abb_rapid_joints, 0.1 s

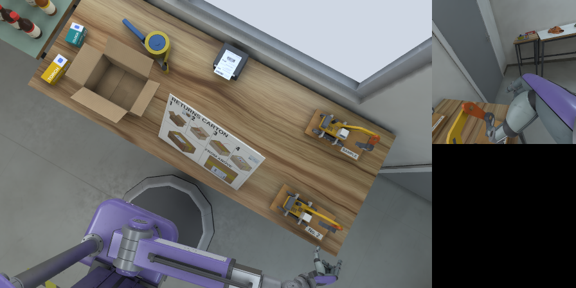R joints 80 100 75 33 -52 29, 291 -663 215, 78 -5 -62, -14 -99 -9, 50, tips 15 0 122, 15 95 121, 6 36 87, -8 31 78, -18 32 70. Torso joints 525. Base. Camera 387 -167 1416, 10 4 -99, 40 -92 1
MoveAbsJ [80.4,99.6,75.4,32.7,-52.0,29.3], vmax, fine, tool0;
g_MoveTo 50.4;
Set_thumb [15.2,-0.1,122.2];
Set_index [15.3,94.5,121.1];
Set_middle [6.2,36.0,86.6];
Set_ring [-8.3,31.5,78.2];
Set_little [-17.9,32.4,70.1];
Set_torso [525.0];
Set_base [0.0,0.0,0.0];

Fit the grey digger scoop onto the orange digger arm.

Stop;
